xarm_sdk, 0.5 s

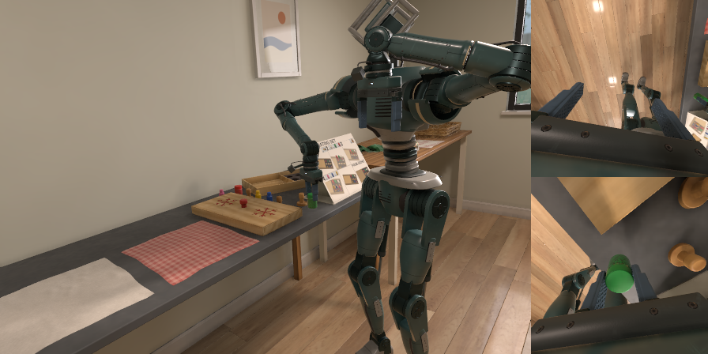R 266 -209 877, 0 0 -100, 0 -100 0, 39. L 359 293 1222, 0 0 -100, 1 -100 0, 110. Base. Camera 996 1000 1336, -38 -89 -25, -91 41 -8
right.set_servo_cartesian([266.0, -208.9, 877.3, -179.8, 0.2, -0.2])
right.set_gripper_position(300)
left.set_servo_cartesian([359.1, 292.6, 1222.2, 179.9, 0.0, 0.5])
left.set_gripper_position(850)
base.move(0.0, 0.0, 0.0)

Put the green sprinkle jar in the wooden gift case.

right.set_servo_cartesian([296.2, -268.5, 951.3, -179.9, 0.3, -0.2])
right.set_gripper_position(275)
left.set_servo_cartesian([358.9, 292.6, 1222.0, 179.9, -0.1, 0.5])
